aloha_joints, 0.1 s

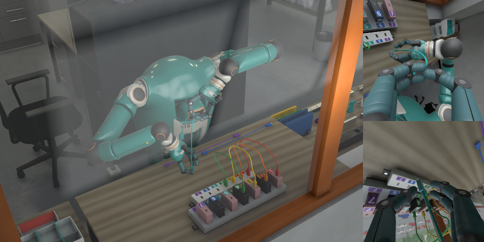R joints 48 65 -16 122 91 -87 -70, 423 -187 124, 18 47 -86, -63 73 27, 25, tips 0 -21 146, 12 21 147, -12 21 147. L joints 125 45 -76 99 -54 49 -29, 386 -152 334, 0 -70 -71, -31 -67 67, 0, tips 0 7 130, 12 -4 131, -12 -3 130. Torso joints 468. Base. Camera 1536 -898 1233, -71 43 -55, 54 84 -4
[2.184, 0.792, -1.328, 1.721, -0.943, 0.862, -0.502, 0.00, 0.000, 0.007, 0.130, 0.012, -0.004, 0.131, -0.012, -0.003, 0.130, 0.837, 1.132, -0.281, 2.126, 1.590, -1.511, -1.228, 0.20, 0.000, -0.021, 0.146, 0.012, 0.021, 0.147, -0.012, 0.021, 0.147, 0.468, 0.000, 0.000, 0.000]

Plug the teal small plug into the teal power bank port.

[2.184, 0.793, -1.328, 1.721, -0.943, 0.862, -0.502, 0.00, 0.000, -0.005, 0.120, 0.012, 0.006, 0.124, -0.012, 0.006, 0.124, 0.836, 1.133, -0.281, 2.128, 1.583, -1.508, -1.218, 0.02, 0.000, -0.011, 0.142, 0.012, 0.013, 0.144, -0.012, 0.012, 0.144, 0.468, 0.000, 0.000, 0.000]
